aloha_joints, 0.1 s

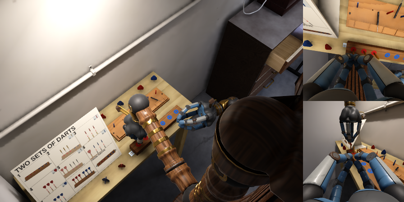R joints -53 -24 36 73 127 -62 5, 442 -77 110, 42 91 -2, 64 -31 -71, 15, tips 0 -17 179, 17 0 179, 0 17 179, -17 0 179. L joints -16 -1 2 103 0 -102 159, 520 136 125, 0 1 -100, 82 -57 0, 0, tips 0 8 179, 9 -1 180, -1 -10 179, -9 0 179. Torso joints 712. Base. Camera 46 575 1431, 37 -40 -84, -70 -71 3
[-0.282, -0.010, 0.043, 1.793, -0.007, -1.778, 2.772, 0.00, 0.000, 0.008, 0.179, 0.009, -0.001, 0.180, -0.001, -0.010, 0.179, -0.009, 0.000, 0.179, -0.921, -0.410, 0.626, 1.278, 2.220, -1.081, 0.085, 0.08, 0.000, -0.017, 0.179, 0.017, 0.000, 0.179, 0.000, 0.017, 0.179, -0.017, 0.000, 0.179, 0.712, 0.000, 0.000, 0.000]

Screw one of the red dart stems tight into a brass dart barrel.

[-0.281, -0.013, 0.043, 1.786, -0.006, -1.767, 2.404, 0.00, -0.002, -0.003, 0.173, -0.005, 0.000, 0.171, -0.001, 0.007, 0.169, 0.007, -0.001, 0.170, -0.923, -0.410, 0.627, 1.278, 2.219, -1.080, 0.087, 0.08, 0.000, -0.017, 0.179, 0.018, 0.000, 0.179, 0.000, 0.017, 0.179, -0.017, 0.000, 0.179, 0.711, 0.000, 0.000, 0.000]
